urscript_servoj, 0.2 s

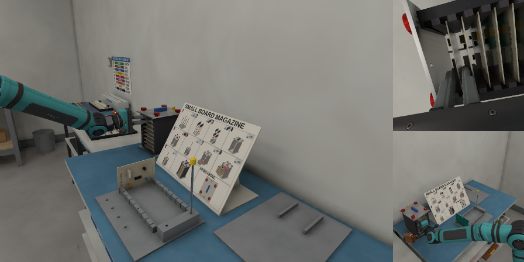R joints -9 8 112 45 -39 -127, 896 37 166, 96 -29 0, 0 0 -100, 13. Base. Camera 268 -824 463, 72 61 -32, 66 -75 4
servoj([-0.1622, 0.1425, 1.9486, 0.7767, -0.6841, -2.2223])
rq_move(226)
set_base([0.000, 0.000, 0.0000])

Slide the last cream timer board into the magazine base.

servoj([-0.1694, 0.1186, 1.9772, 0.7815, -0.6920, -2.2240])
rq_move(227)
set_base([0.000, 0.000, 0.0001])
